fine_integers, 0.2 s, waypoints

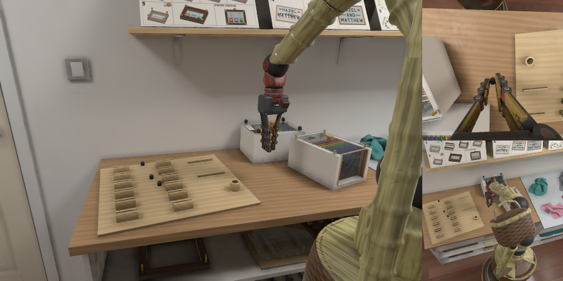R 518 -56 147, 0 1 -100, 22 98 1, 14. Base. Camera -204 584 487, 83 -46 -32, -48 -87 0
51788,-5639,14728,-3396,-31182,-173,1364,0,0,0

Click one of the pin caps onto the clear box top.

53128,-10933,15946,-4208,-31122,-30,12,26,3,3
